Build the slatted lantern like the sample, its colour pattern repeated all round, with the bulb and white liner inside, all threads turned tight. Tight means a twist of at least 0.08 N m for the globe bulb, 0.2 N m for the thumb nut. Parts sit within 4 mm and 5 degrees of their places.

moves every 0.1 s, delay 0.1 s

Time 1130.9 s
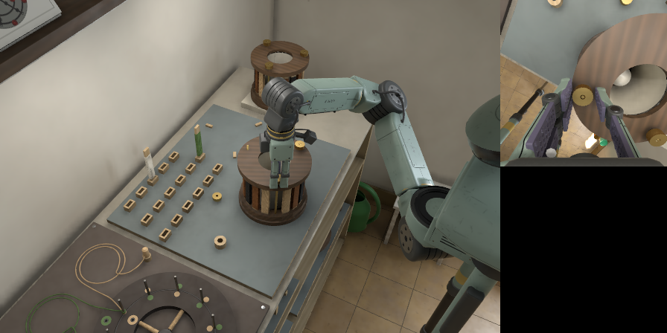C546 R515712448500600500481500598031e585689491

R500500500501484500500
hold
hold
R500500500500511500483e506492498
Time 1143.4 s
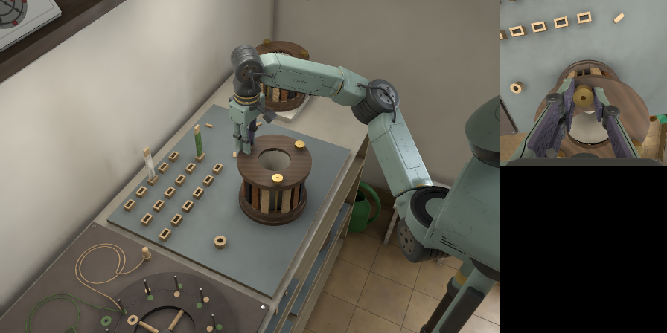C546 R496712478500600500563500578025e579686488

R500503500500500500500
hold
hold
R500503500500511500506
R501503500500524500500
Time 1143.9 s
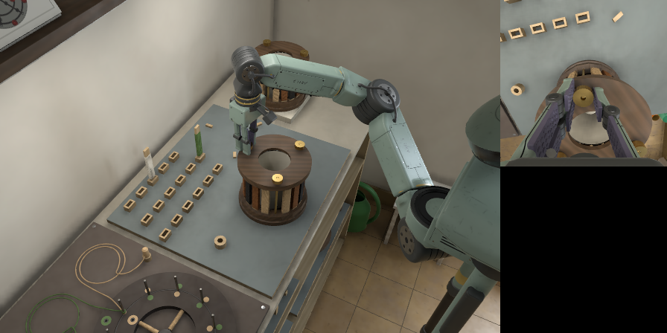C546 R496712478499600500564500577025e579686488

R501503500499539499500
R501503500499551499500
R501503500500559499500e507482493
R500503499500560499500
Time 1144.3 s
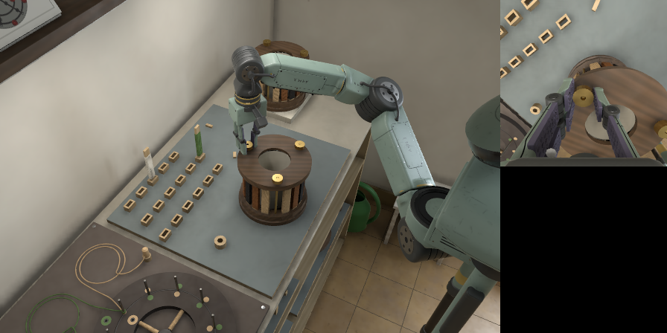C546 R496712478499600500593501537025e581682487

R500503499500560499500e503493497
R500502500500558500500e499504502
R500502500499559500500e499504502
R500502500499560500500e499503501
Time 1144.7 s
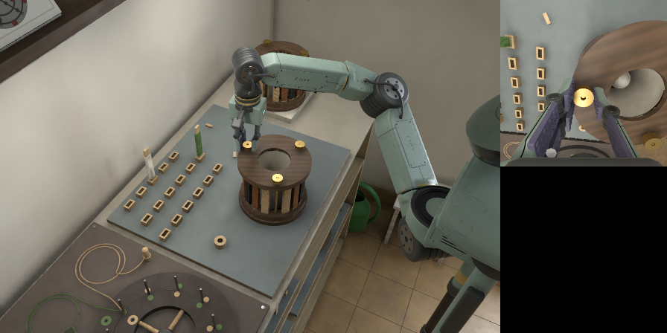C546 R496712478500600500590501456025e582679485

R500502500500560500500e500500500
R500502500500560499500e499502501
R499502500499559500500e500500500
R499502500499559500500e499501500
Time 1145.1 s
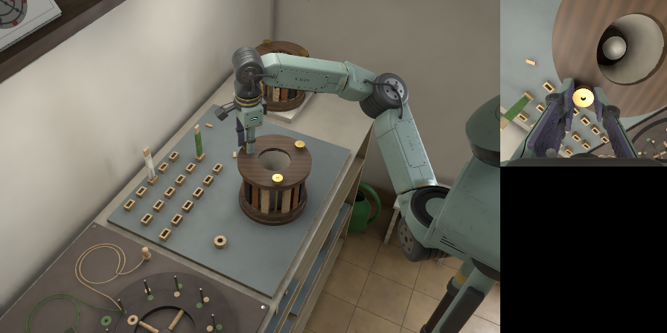C546 R496712478500600500526500404025e582679485

R499502500500559500500e500500500
R499502500500560500500e499502501
R499502500500560500500e500500500
R499502501499559500500e501497499
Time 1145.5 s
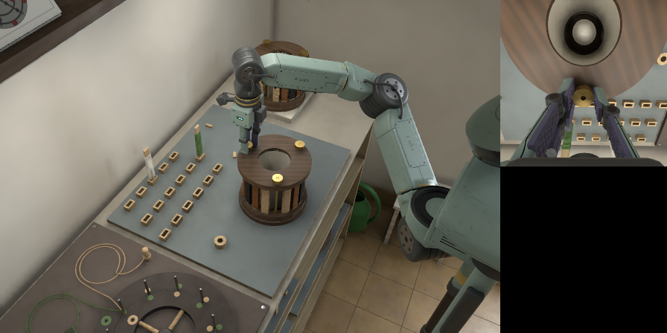C546 R496712478500600500445500416025e582679485

R499502501499560500500e500499500
R499502501500559500500e499504502
R500502501500559500500e499503501
R500502501500560500500e500502501
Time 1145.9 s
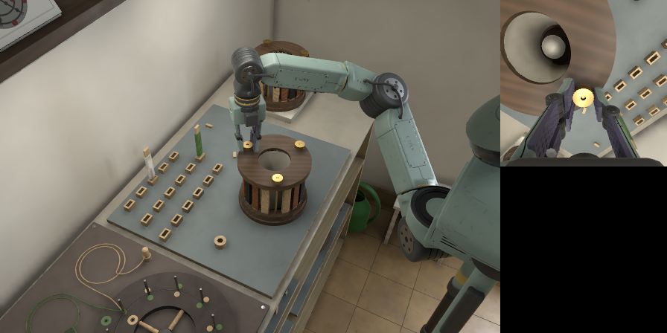C546 R496712478500600500401500484025e582679485

R500502501500560500500e501500500
R500502501500560500500
R500502501500560500500
R500502501500556500500
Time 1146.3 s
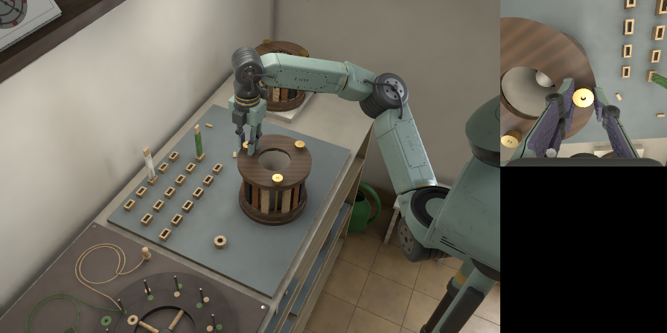C546 R496712478499600500422500563025e582678484

R500502501500537500500
R500502501500515499500
hold
R500502501500500500500
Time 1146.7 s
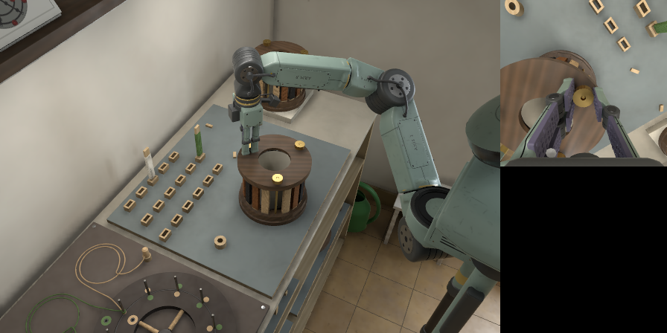C546 R496712478500600500465500594025e584673482

hold
hold
R500502501500488500510
R500502501500475500506e497511507
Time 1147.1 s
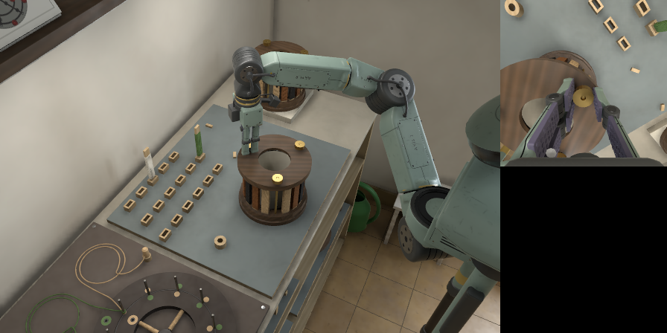C546 R496712478499600500465500594025e584673482

R500502500500458500500
R499500499500446500500
R500499499501438500500
R500500500501438500500
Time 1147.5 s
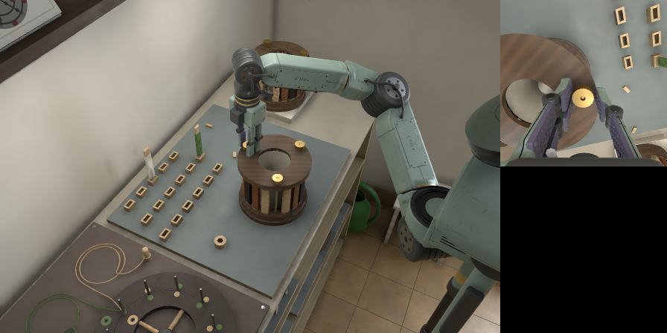C546 R496713478500600499423500563031e582678485

R500500500500438500500
R500500499500438500500
R500500499500438500500
R500500499500439500500
